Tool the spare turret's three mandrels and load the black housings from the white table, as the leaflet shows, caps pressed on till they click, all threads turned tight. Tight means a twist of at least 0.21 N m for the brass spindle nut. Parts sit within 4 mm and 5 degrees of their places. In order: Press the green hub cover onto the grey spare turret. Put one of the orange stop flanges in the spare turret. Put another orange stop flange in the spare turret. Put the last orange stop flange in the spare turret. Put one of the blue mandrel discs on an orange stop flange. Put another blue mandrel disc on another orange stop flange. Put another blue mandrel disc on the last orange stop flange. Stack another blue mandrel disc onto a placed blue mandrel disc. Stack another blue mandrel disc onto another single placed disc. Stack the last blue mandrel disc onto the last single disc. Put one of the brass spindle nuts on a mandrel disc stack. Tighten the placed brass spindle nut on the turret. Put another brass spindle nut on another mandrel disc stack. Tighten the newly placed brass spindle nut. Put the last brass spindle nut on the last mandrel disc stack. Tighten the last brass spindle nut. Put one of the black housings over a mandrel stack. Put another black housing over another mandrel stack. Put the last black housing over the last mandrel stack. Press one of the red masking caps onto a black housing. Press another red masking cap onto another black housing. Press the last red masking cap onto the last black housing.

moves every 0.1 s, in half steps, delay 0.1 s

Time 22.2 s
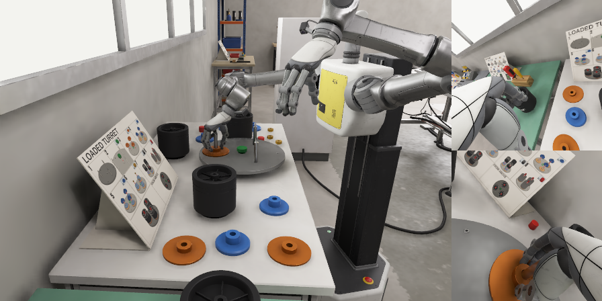C522 R489625566500600500406500466032t515526634i526574635m507574635r489547560e512574663 L543545435500600500571500570104t509510633i525388635m507387635r489387631e644528444

R502490502
R502474502t500500499i500501499m500500499
R502448502m500501500
R502420502t499496500i500505500m500504500
R502398502t499493500i500509500m500508500r500498505
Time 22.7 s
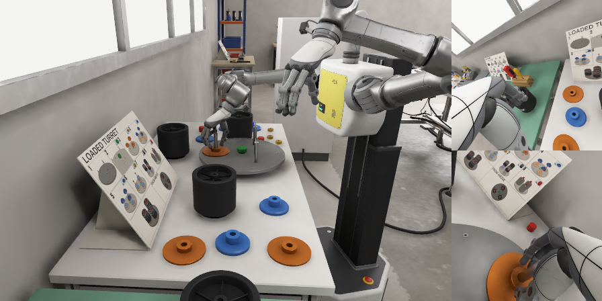C522 R489618566500600500406500466036t514524633i526576635m507576635r489547560e511568663 L543545435500600500571500570104t509510633i525388635m507387635r489387631e645528444

R502388506t498491501i499511501m500510500
R504384510t498491500i499511500m500511500r500499506e498440494
R505392528500506498500t498490500i500511500m500511500r500499506e502448506
R507408554500512498500t499492500i500508500 Le494504498
R512432585500518500500i500504500r500499504
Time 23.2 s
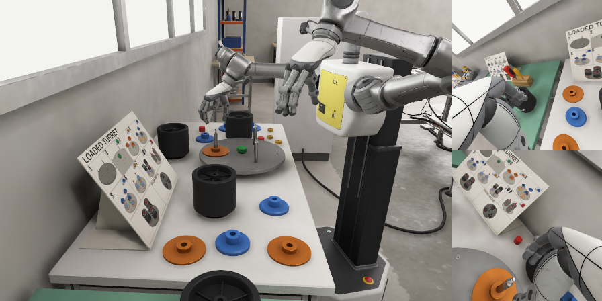C522 R490589570501600500405500469066t512510634i526593635m507592635r489544569e512553666 L543545435500600500571500570104t509510633i525388635m507387635r489387631e645528444

R515462605502522500500r500499502
R515480613502526500500
R514490617502526500500
R516494617500526498500
R516496619500528498500
